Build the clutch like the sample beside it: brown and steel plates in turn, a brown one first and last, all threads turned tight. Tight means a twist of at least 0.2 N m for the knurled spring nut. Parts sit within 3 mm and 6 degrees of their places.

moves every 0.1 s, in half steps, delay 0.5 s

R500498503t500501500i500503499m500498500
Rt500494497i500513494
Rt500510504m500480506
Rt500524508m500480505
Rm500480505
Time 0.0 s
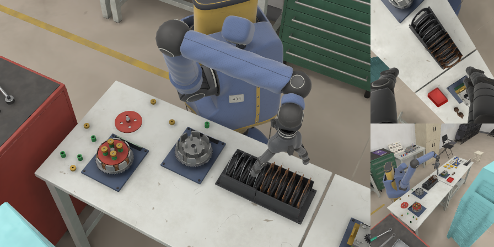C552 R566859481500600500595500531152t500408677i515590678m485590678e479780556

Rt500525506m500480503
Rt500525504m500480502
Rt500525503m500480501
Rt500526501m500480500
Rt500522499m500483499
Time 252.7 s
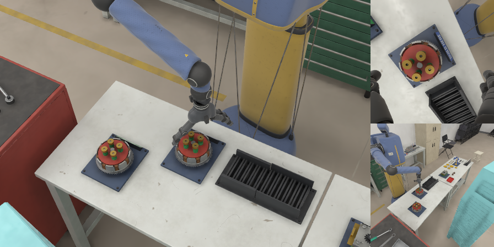C552 R503904550502600502588497548152t500381656i515619660m485619660e422774607

R511506512501492498500
hold
hold
hold
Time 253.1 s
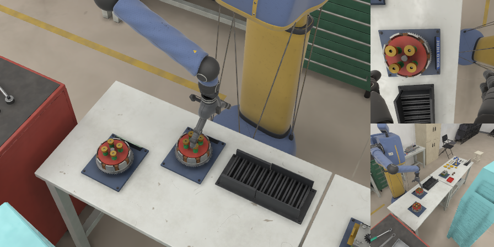C552 R510905559502600504556495583152t500381656i515619660m485619660e425771604

R510520519499502502500e504514498
R516538531
R508528506
R489510475
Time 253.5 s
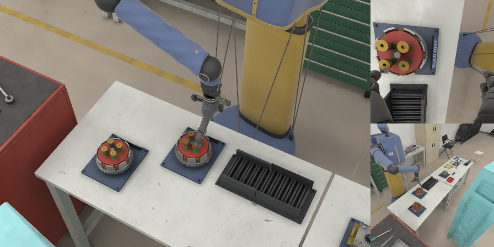C552 R512907562503600505550494586152t500381656i515619660m485619660e425772604

R471506476t500504503
R460504495t500504504
R465504520
R480502540t500505505
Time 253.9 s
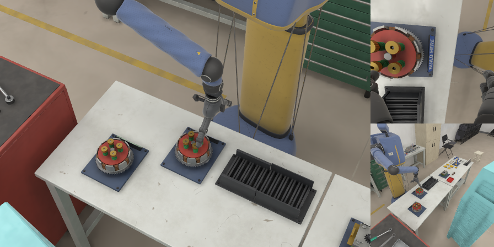C552 R514911565502600504551496586152t500378654i515619660m485619660e426775603

R510502545t500506505
R534502534t500507506e508510494
R547502506t500508506e524508478
R545504480t500509507
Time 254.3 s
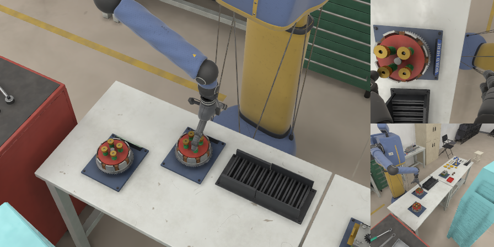C552 R507912562501600503550497586152t500378654i515619660m485619660e424775605

R523506462
R498506459
R474506475t500507505
R459506497
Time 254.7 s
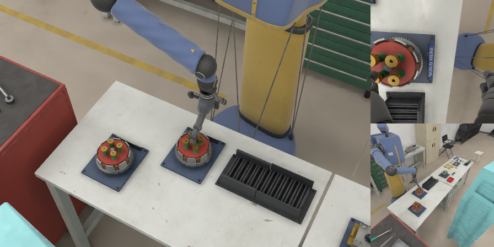C552 R509912569502600502552498586152t500378655i515619660m485619660e421775608

R464506522
R481506542
R510504542
R533504532t500508506e508510494
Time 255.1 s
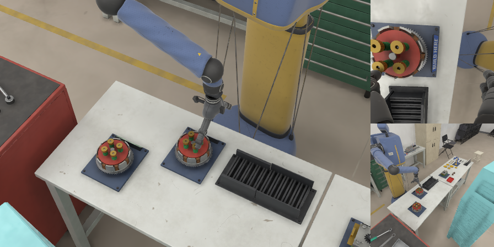C552 R512912561501600501552499586152t500382657i515619660m485619660e426775603

R546504507
R544504482
R522506464t500508506
R498506459
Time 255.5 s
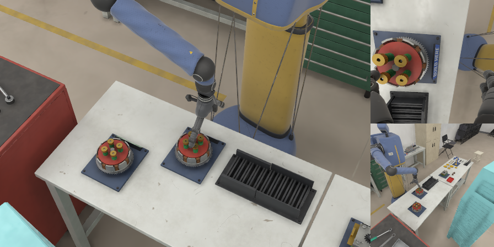C552 R506912566501600501551499586152t500380655i515619660m485619660e421775608

R472506474
R459508497
R462508523t500504504
R481506542
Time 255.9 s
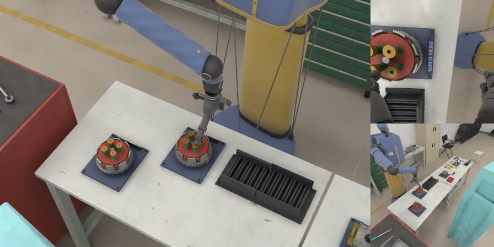C552 R513912566501600501552499586152t500381656i515619660m485619660e425776604

R508504543
R533504532e508510494
R546506507
R544506482
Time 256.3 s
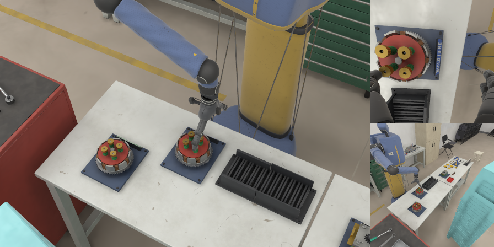C552 R507912561501600501550499586152t500382657i515619660m485619660e424775605

R521506465t500508505
R496506461
R472506474
R458508494t500504503
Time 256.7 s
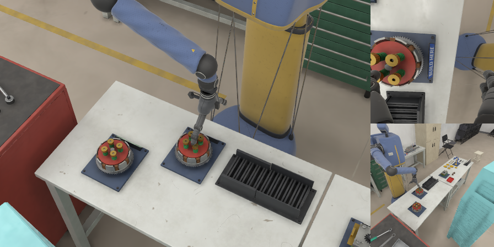C552 R509912569501600501551499586152t500380656i515619660m485619660e422775607

R464508522
R481506542t500504504
R508506543t500505504
R533504532e508510494
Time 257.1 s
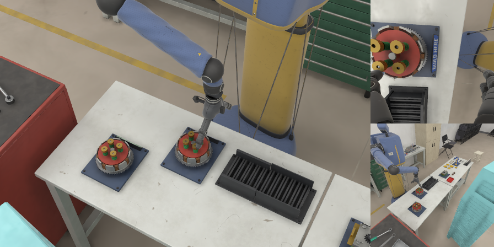C552 R512912562500600501551499586152t500384658i515619660m485619660e426776603

R546504507
R544506482t500508506
R522506464
R498506459
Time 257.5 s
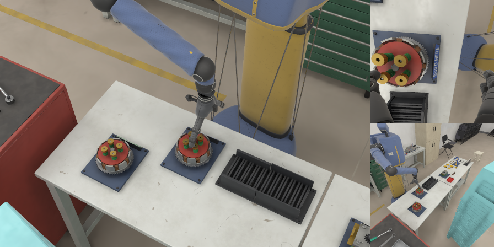C552 R506912565501600501550499586152t500380656i515619660m485619660e421775608

R472506474
R460506495
R464506522t500505504
R480506540
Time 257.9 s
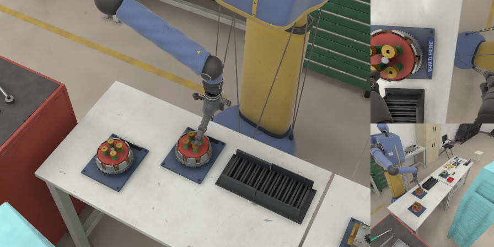C552 R513913566501600501552499586152t500380656i515619660m485619660e425776604

R508506543t500506505e487506513
R533506535
R545506509t500508506
R542506483
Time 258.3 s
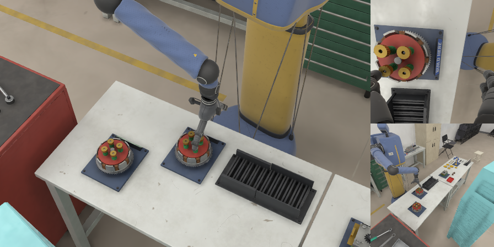C552 R508912561501600501550499586152t500382657i515619660m485619660e424775605

R521506465
R500502459t500508506
R489488470
R487478484
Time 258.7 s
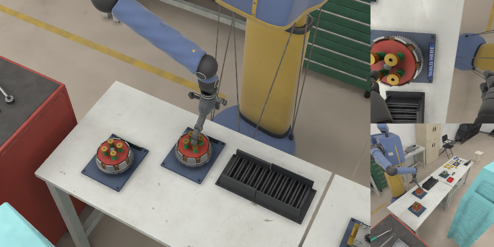C552 R510913569501600501551499586152t500379655i515619660m485619660e422775607

R491480495t500501501
Rt500497498
Rt500494496
Rt500494496
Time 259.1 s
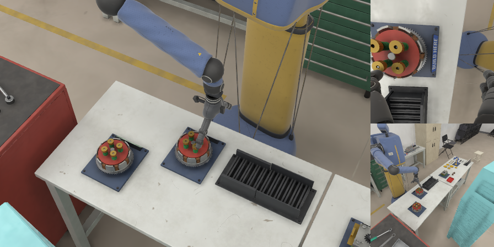C552 R513912562501600501551499586152t500385659i515619660m485619660e426776603

R502498504t500496497
R488498527
R473500551e465496533
R471510554
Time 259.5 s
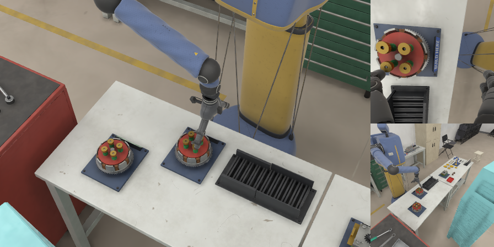C552 R511909561502600504551495586152t500386660i515619660m485619660e425773604

R478522539
R485518503
R480508473t500502501
R468504473
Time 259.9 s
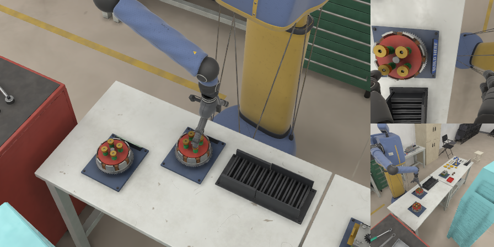C552 R509909564502600504551495586152t500381657i515619660m485619660e424773605

R455504494504504498500t500502501
R462502523
R481500542t500504504
R513500544t500506505e491504511
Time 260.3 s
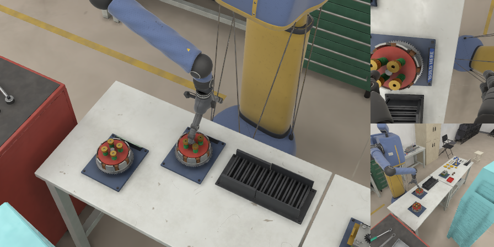C552 R504912569502600503549496587152t500380656i515619660m485619660e419774610

R536502532t500508506e510508490
R549502507t500509507
R545504480t500509507
R523506462t500509507
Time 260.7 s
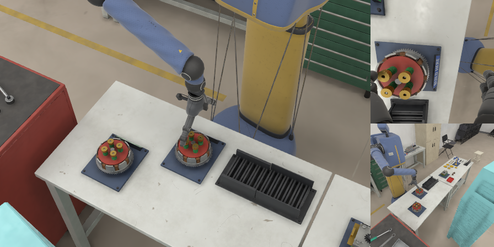C552 R496912569502600503549496587152t500377652i515619660m485619660e415773614

R496506458t500508507
R473506473t500508507
R461506497
R467506522
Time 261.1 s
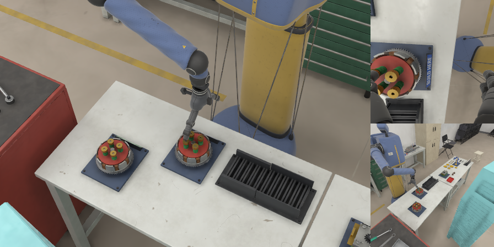C552 R502912573502600502551497586152t500379654i515619660m485619660e415774614

R482506540
R511506543e492506509
R534506534
R546506507
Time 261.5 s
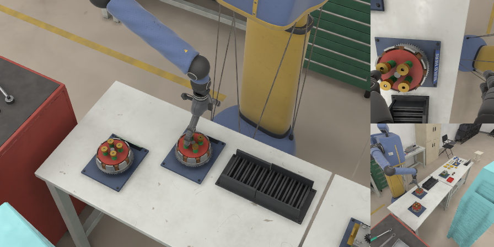C552 R500912566501600501551498586152t500381657i515619660m485619660e418774611

R544506482t500508506
R524506465
R499508460t500508505
R473508473
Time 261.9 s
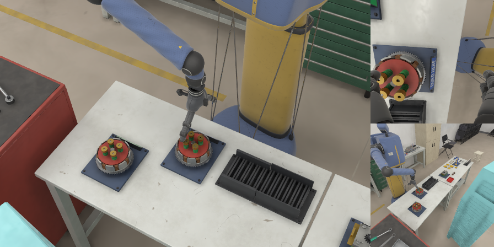C552 R498912573501600501551498586152t500380656i515619660m485619660e413773616

R458508494
R464508522t500504504
R483506543t500505504
R510506545t500506505e491506511
